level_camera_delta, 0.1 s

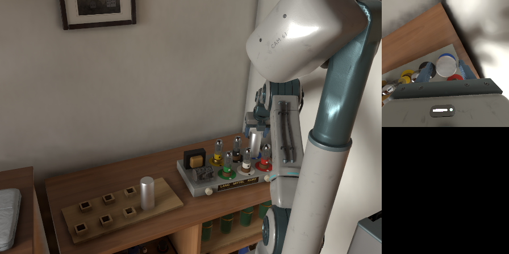R 300 777 1309, -1 93 37, 100 0 4, 67. Base. Camera 921, 2 50 87, 100 -3 0

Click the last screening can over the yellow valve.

R491454484500497500500 B500500500
